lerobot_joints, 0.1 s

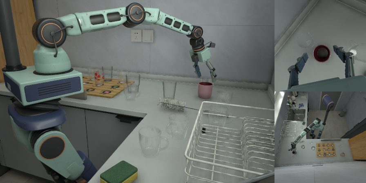R joints 9 75 -14 34 19 47 -8, 828 -177 123, 42 -8 -91, -19 -98 -1, 105. Torso joints 381. Base. Camera -272 -868 447, 61 73 -31, 76 -65 -1
{"j1.pos": 8.7, "j2.pos": 75.1, "j3.pos": -14.4, "j4.pos": 34.5, "j5.pos": 18.7, "j6.pos": 46.5, "j7.pos": -8.3, "grip.pos": 76, "t1.pos": 380.8, "forward.pos": 0.0, "left.pos": 0.0, "turn_left.pos": 0.0}

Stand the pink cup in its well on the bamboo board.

{"j1.pos": 8.7, "j2.pos": 75.6, "j3.pos": -14.2, "j4.pos": 35.1, "j5.pos": 18.8, "j6.pos": 45.5, "j7.pos": -8.5, "grip.pos": 76, "t1.pos": 380.8, "forward.pos": 0.0, "left.pos": 0.0, "turn_left.pos": 0.0}
